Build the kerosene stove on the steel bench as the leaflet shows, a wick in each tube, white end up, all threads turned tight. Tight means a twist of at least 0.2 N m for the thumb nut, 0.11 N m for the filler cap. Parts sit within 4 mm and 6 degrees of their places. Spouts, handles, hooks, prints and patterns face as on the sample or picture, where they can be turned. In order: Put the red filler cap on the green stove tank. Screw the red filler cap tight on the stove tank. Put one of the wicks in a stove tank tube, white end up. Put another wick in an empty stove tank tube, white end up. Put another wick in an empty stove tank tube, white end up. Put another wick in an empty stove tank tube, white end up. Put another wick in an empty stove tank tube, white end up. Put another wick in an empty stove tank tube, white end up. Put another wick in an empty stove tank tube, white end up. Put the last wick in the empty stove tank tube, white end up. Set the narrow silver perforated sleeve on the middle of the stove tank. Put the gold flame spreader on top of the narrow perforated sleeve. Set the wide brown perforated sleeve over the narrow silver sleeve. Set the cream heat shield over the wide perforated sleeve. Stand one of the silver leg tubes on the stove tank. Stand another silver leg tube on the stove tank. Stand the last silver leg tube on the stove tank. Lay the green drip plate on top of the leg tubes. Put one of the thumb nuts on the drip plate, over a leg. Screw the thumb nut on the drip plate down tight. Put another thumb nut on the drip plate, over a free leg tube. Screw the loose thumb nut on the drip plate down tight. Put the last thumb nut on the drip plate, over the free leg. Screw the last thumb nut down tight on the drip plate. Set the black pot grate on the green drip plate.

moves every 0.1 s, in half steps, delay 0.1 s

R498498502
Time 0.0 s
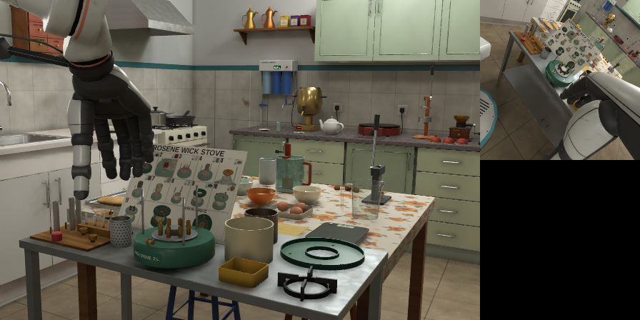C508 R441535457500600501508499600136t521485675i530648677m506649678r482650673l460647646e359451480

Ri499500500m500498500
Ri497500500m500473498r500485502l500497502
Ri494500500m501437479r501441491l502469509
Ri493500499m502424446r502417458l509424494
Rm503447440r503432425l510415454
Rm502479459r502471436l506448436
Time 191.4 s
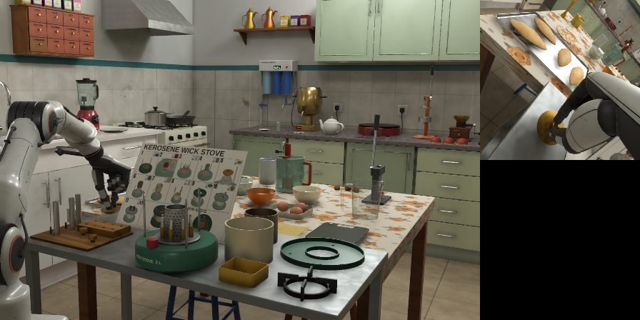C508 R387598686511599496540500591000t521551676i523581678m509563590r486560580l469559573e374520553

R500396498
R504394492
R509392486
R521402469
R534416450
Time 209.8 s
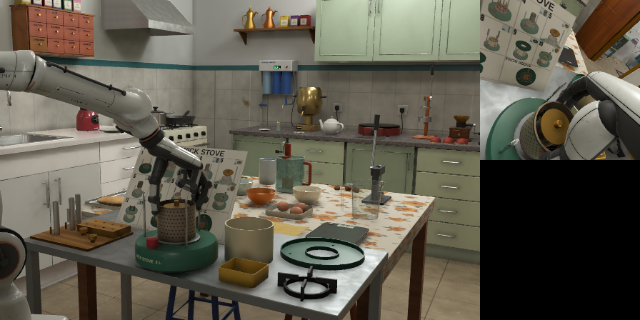C508 R458577581499600499583501556099t521504677i534625678m509624678r485560580l469559572e370490479

R508458500t500498500i500503500m500502500
R536448502t500495500i500506500m500507500r500499502l500499502
R566452505t500489500i500511500m500512500r501496504
R588470506t500488500i500515500m500516500r500498508l501497507
R598490508t500487499i500515499m500517500r500499506l501499504
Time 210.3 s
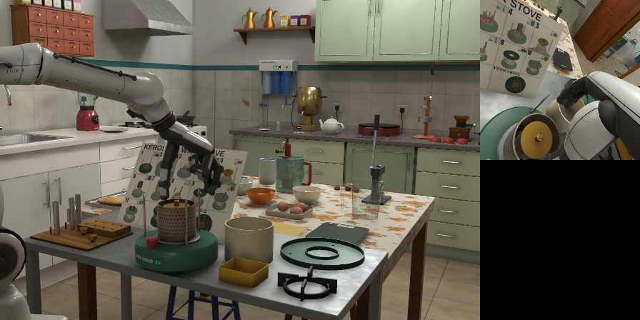C508 R470566582499600499583501556124t521493677i534639678m509638678r486557584l469557576e374490485

R602502507t500491499r500500504l502497505
R602508507502502498500r500500503l501498504
R600518508i500501500r500500503
R594530508r500500503l500500503
R578548507r500500503
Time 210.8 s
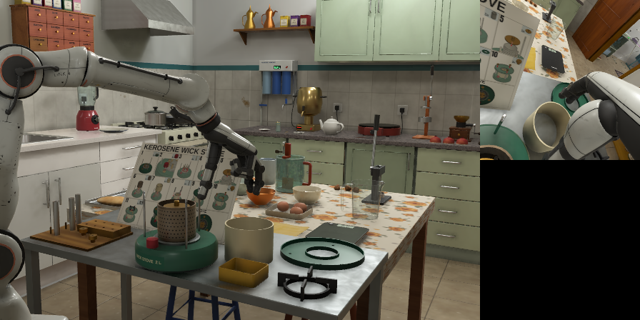C508 R497570584498600500583502556136t521484675i534649677m509649678r486557591l470554582e392492499

R562562503r500500503l500501502
R534560502502500496500
R512546499
R500524498
hold
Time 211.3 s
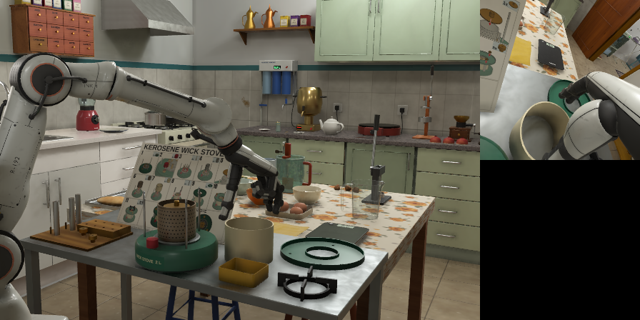C508 R506583585499600500583501556136t521484675i534648677m509649678r486557594l469555584e399495504

hold
hold
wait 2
R496498500
hold
hold
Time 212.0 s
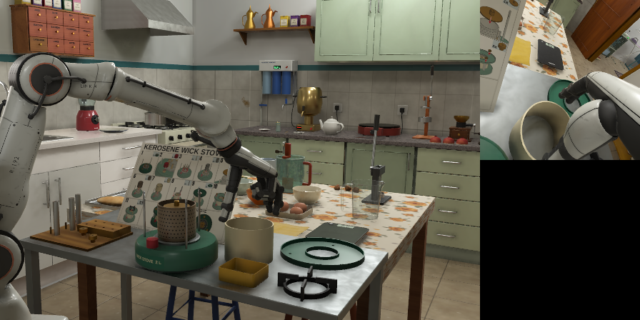C508 R506583585500600500583500556136t521484675i534648677m509649678r486557594l469555584e399495503

hold
R500514500
R502528500
R500534500
R500528500
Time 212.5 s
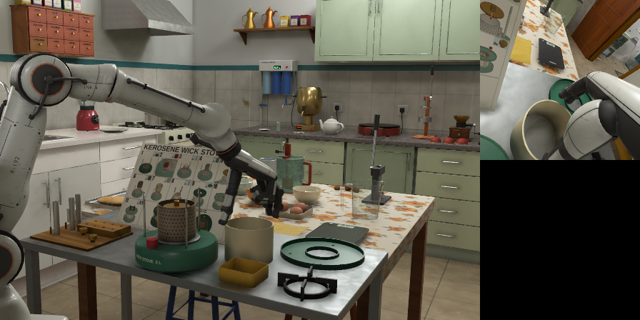C508 R507587585500600500583500556136t521484675i534648677m509649678r486557594l469555584e400495504

R498518500
hold
hold
hold
Rt500506502i499497501m500497500
Rt500509502i499495501m500495500
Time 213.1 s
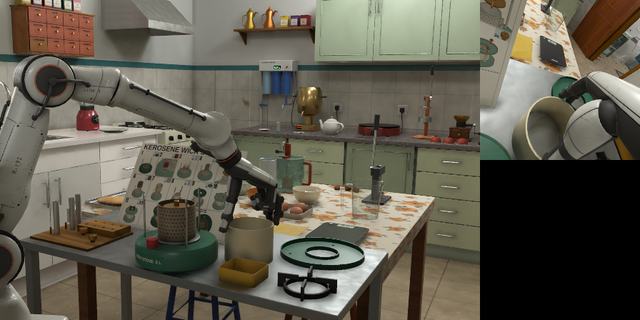C508 R507590585500600500583500556136t521484675i534648677m509649678r486557594l469555584e401495505

Ri500495501m500495500
Rt500499500i500496500m500495500
Ri500501500m500495500
Rt500501501i500499500m500499500
Rt500509502i500496501m500497500r500500497l501500498
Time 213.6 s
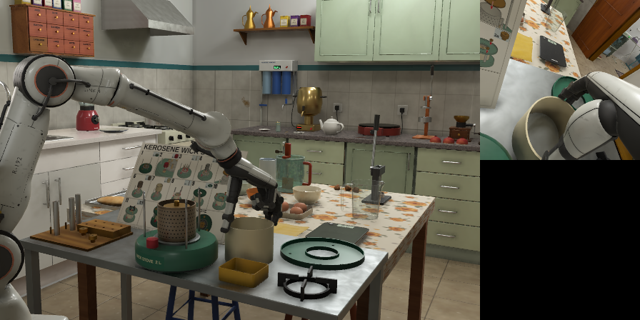C508 R507590585500600500583500556134t521488676i534644678m509642678r486557594l469555584e401495505

Rt501516504i500492502m500494501r500500496l501501496
Rt501517504i499492502m500491501r500500496
Rt500516503i499490502m500490501r500500496l501501496
Rr500500496l501501497
R498500498m500491500r500501496l501501497
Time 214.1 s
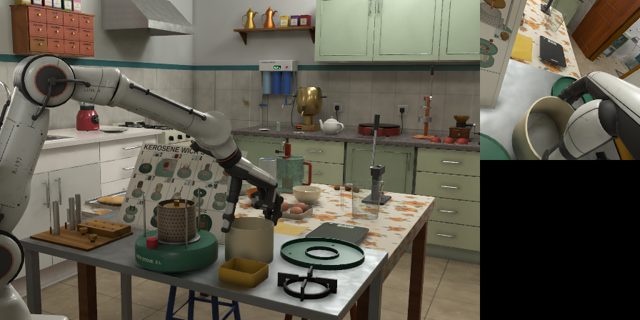C508 R507590585500600500583500556129t521491677i534642679m509641678r486557589l470556580e401495505

Rt500517504i500492501r500501496l500501497
R498496498
R498484498t500517503r499501496l500501497
R498466500
R500438500i499492502r499501497l500501497
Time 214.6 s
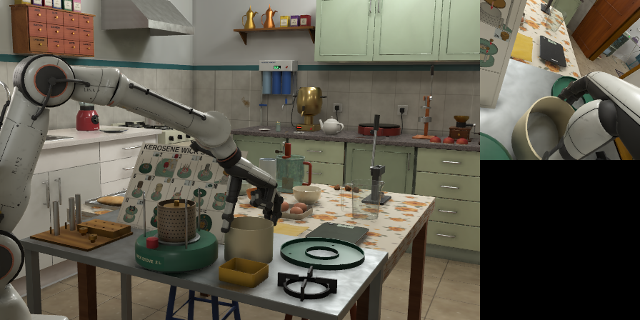C508 R506588585499600500583500556128t521491677i534641678m509641678r486558582l470558574e400495504

R498414498
R498398498r500502498l500501499
R498390498
R490392498
R480394497498502500500
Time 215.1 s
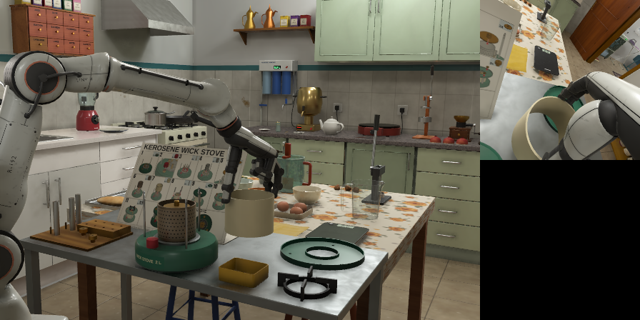C508 R506564585500600500583500556128t521492677i534641679m509641678r486560580l469560572e396494502

R464400498500504500500
R446408496500506500500
R426426493498506500500
R412440492498506502500
R402456492498504502500
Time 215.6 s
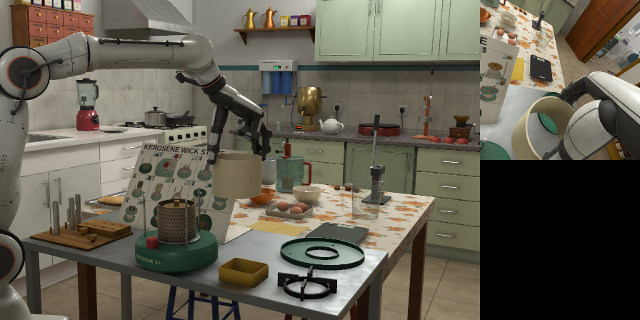C508 R493541584501600500585500552128t521492677i534641679m509641678r486560579l469560572e386491495

R396466493498504502500
R394480493498506502500
R396492493498506502500
R406520492
R424546493
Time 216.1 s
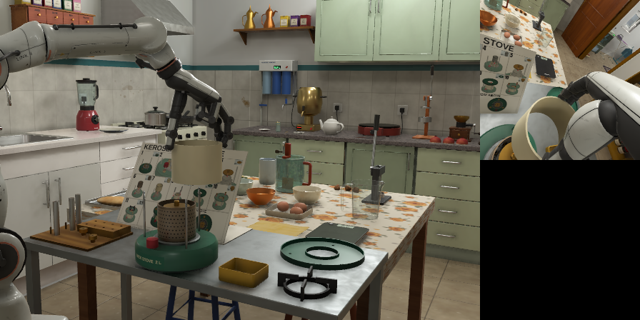C508 R468534582501600500588500547128t521492677i534641679m509641678r486560579l469560572e374490485

R456556498
R482548501
R498526500
R500508498500500502500
hold
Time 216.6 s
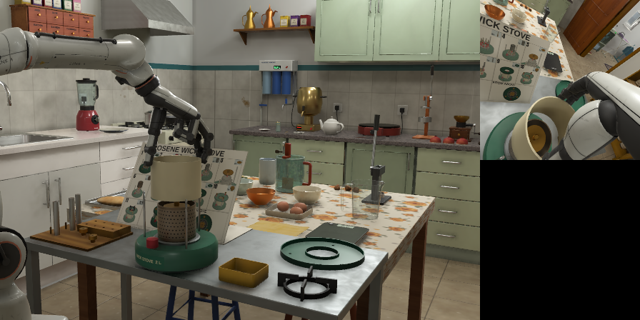C508 R457546581500600499588501547128t521492677i534641679m509641678r486560579l469560572e369491478

hold
R500510500
R500522500
R500538498
R500550496
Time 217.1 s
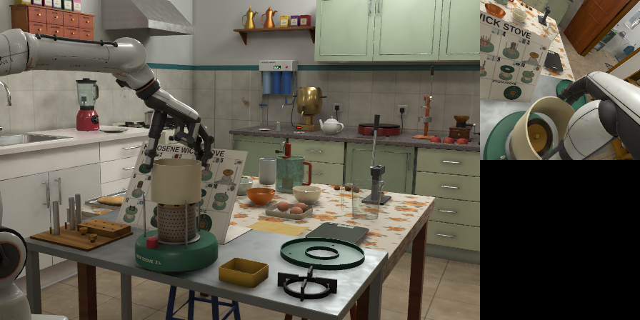C508 R457548581500600499588501547128t521492677i534641679m509641678r486560579l469560572e369491478

R500558498
R500560500
R500562500
R498560498
R498552498t499516503i498491502m501491501r500501500
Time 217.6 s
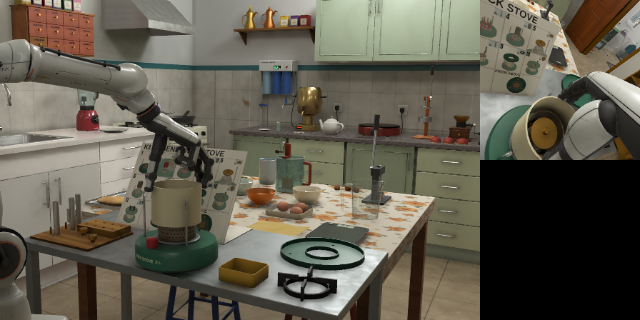C508 R458564581499600499588501547128t521492677i534641679m509641678r486560579l469560572e369491478

R500544498
R500530500
R500520498
R498510498
R498504498500500500500
